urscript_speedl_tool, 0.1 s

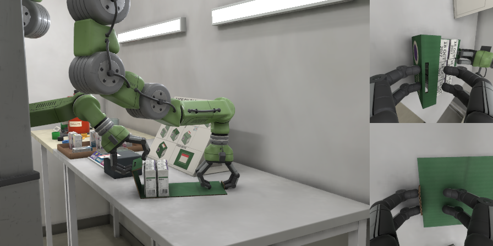R 96 388 1326, -6 100 0, -99 -6 -9, 41, tips 18 -29 130, 18 29 130, -18 28 131, -18 -28 131. L -151 300 1303, 64 77 6, 77 -64 7, 40, tips 18 29 131, 18 -27 130, -18 -28 131, -18 28 130. Base. Camera 387, 0 13 99, 100 2 0

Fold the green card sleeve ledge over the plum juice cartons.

speedl(in_tool([0.000, 0.000, 0.000, 0.00, 0.00, 0.00]), a=5) # right
rq_move(167) # right
set_thumb([0.000, 0.000, 0.000]) # right
set_index([0.000, 0.000, 0.000]) # right
set_middle([0.000, 0.000, 0.000]) # right
set_ring([0.000, 0.000, 0.000]) # right
speedl(in_tool([-0.004, 0.062, 0.038, -0.07, 0.01, 0.01]), a=5) # left
rq_move(175) # left
set_thumb([0.000, 0.000, 0.000]) # left
set_index([0.000, 0.000, 0.000]) # left
set_middle([0.000, 0.000, 0.000]) # left
set_ring([0.000, 0.000, 0.000]) # left
set_base([0.000, 0.000, 0.00])
